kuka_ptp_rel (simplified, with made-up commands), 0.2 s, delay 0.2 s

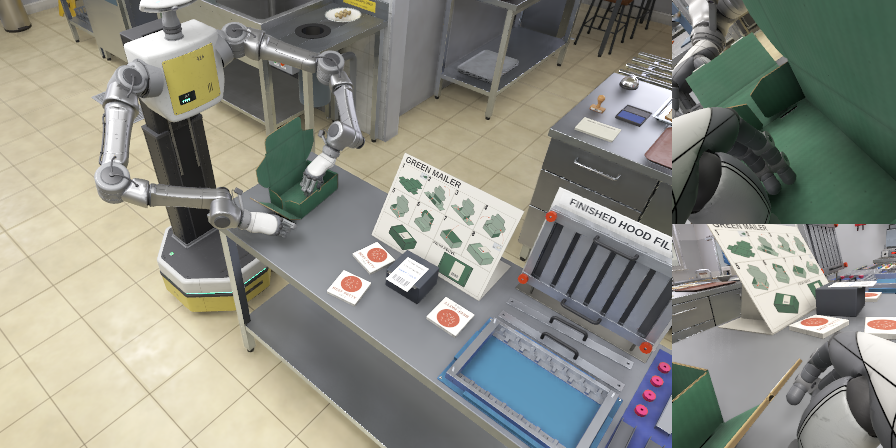R joints 49 52 -67 95 71 -14 46, 706 -110 27, -6 69 -72, 95 25 17, 29, tips 15 19 122, 16 82 123, 7 47 80, -11 43 71. L joints 68 46 -85 70 -50 53 107, 632 100 22, -9 -3 -100, 0 100 -3, 40, tips 14 -23 135, 25 -78 135, 6 -79 135, -11 -79 131. Torso joints 746. Base. Camera 1723 -946 1245, -50 54 -68, 73 68 -1

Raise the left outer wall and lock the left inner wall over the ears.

R: PTP_REL {A1 0.46, A2 -0.17, A3 -0.47, A4 -0.54, A5 1.03, A6 0.20, A7 -0.68}
L: PTP_REL {A1 -0.69, A2 -0.76, A3 -0.08, A4 -1.36, A5 0.11, A6 -0.12, A7 -1.06}
L: GRIP(43.1)
L: SET_thumb({thumb_x -0.8, thumb_y 2.3, thumb_z -0.3})
L: SET_index({index_x 0.0, index_y -2.1, index_z -0.4})
L: SET_middle({middle_x 0.1, middle_y -2.0, middle_z -0.4})
L: SET_ring({ring_x 0.0, ring_y -1.4, ring_z 0.1})
